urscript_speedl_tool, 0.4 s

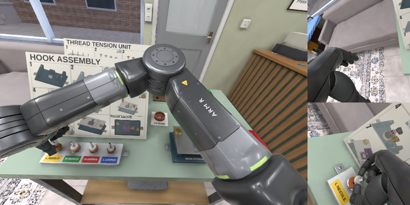R -296 376 200, 0 100 1, -53 0 85, 8, tips 18 30 107, 18 63 108, 6 44 66, -10 42 59, -22 41 54. L -488 104 37, 0 100 0, 48 0 -88, 96, tips 15 12 123, 21 -106 124, 4 -106 125, -13 -107 122, -28 -104 102. Base. Head -29 32. Camera 417, 5 64 76, 100 -8 0

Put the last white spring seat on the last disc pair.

speedl(in_tool([0.000, -0.001, 0.031, 0.00, 0.00, 0.00]), a=5) # right
rq_move(255) # right
set_thumb([0.000, 0.000, 0.000]) # right
set_index([0.000, 0.000, 0.000]) # right
set_middle([0.000, 0.000, 0.000]) # right
set_ring([0.000, 0.000, 0.000]) # right
set_little([0.000, 0.000, 0.000]) # right
speedl(in_tool([0.000, 0.001, -0.001, 0.00, 0.00, 0.00]), a=5) # left
rq_move(0) # left
set_thumb([0.000, 0.000, 0.000]) # left
set_index([0.000, 0.000, 0.000]) # left
set_middle([0.000, 0.000, 0.000]) # left
set_ring([0.000, 0.000, 0.000]) # left
set_little([0.000, 0.000, 0.000]) # left
set_base([0.000, 0.000, 0.000])
set_head([0.00, 0.00])
